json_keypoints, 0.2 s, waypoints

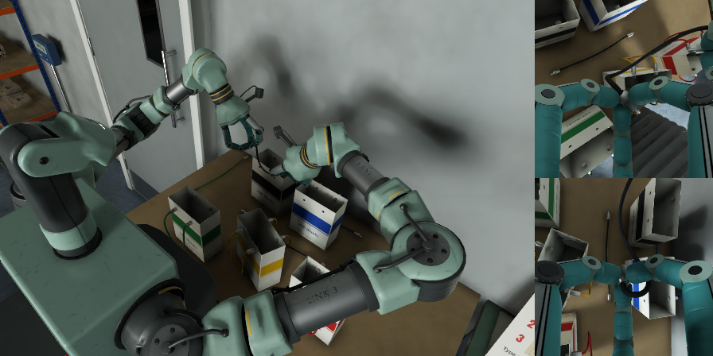R 518 -45 1213, 24 55 -80, 90 -43 -3, 6, tips 0 -12 132, 10 5 132, -9 4 133. L 526 82 1223, 17 -52 -84, 8 -84 54, 10, tips 0 15 133, 10 -8 132, -9 -7 131. Base. Camera -44 -408 1801, 59 44 -68, 64 -76 6
{"right": {"points": [488.5, -111.4, 1309.0, 505.7, -39.5, 1213.6, 529.5, -50.9, 1212.9], "thumb": [0.0, -12.1, 132.3], "index": [10.2, 4.5, 132.4], "middle": [-9.3, 4.4, 132.6]}, "left": {"points": [505.3, 144.5, 1323.2, 526.8, 69.6, 1230.7, 524.3, 95.0, 1214.5], "thumb": [0.0, 14.6, 133.0], "index": [9.9, -8.1, 131.9], "middle": [-9.3, -7.5, 131.1]}, "base": [0.0, 0.0, 0.000]}

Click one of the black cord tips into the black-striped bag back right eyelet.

{"right": {"points": [499.5, -143.4, 1345.2, 507.6, -50.7, 1268.2, 527.5, -66.4, 1256.5], "thumb": [0.0, 3.9, 118.2], "index": [-13.9, -8.2, 110.0], "middle": [14.6, -8.4, 110.0]}, "left": {"points": [492.5, 112.4, 1291.0, 523.5, 48.1, 1194.0, 522.1, 65.4, 1184.2], "thumb": [0.0, 9.9, 129.7], "index": [6.9, -4.1, 129.5], "middle": [-6.8, -3.9, 128.6]}}
